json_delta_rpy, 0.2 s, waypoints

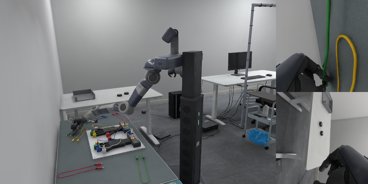R 322 -446 1074, 20 -61 -77, 95 31 0, 11, tips 16 29 124, 15 65 125, 7 43 74, -10 40 66, -21 39 60. L 564 598 781, -28 77 -58, -93 -36 -3, 0, tips 8 -41 123, 24 -54 127, 7 -43 67, -10 -40 59, -21 -40 54. Base. Camera -766 1322 1451, 64 -72 -25, -75 -66 -4

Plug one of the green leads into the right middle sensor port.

{"right": {"position": {"x": -1.1, "y": 0.3, "z": 0.8}, "rotation": {"roll": 0.0, "pitch": -0.1, "yaw": 0.0}, "thumb": {"thumb_x": -0.1, "thumb_y": 0.1, "thumb_z": 0.0}, "index": {"index_x": -0.1, "index_y": -0.3, "index_z": 0.0}, "middle": {"middle_x": -0.1, "middle_y": -0.1, "middle_z": -0.4}, "ring": {"ring_x": -0.1, "ring_y": 0.0, "ring_z": -0.5}, "little": {"little_x": 0.3, "little_y": 0.0, "little_z": 0.2}}, "left": {"position": {"x": -10.0, "y": -3.9, "z": 25.9}, "rotation": {"roll": -6.3, "pitch": -1.8, "yaw": 1.9}, "thumb": {"thumb_x": 9.0, "thumb_y": -13.6, "thumb_z": -4.6}, "index": {"index_x": -4.7, "index_y": 17.0, "index_z": -7.3}, "middle": {"middle_x": 0.0, "middle_y": 0.0, "middle_z": -2.0}, "ring": {"ring_x": 0.0, "ring_y": -1.1, "ring_z": -2.1}, "little": {"little_x": 0.1, "little_y": -0.7, "little_z": -1.1}}}
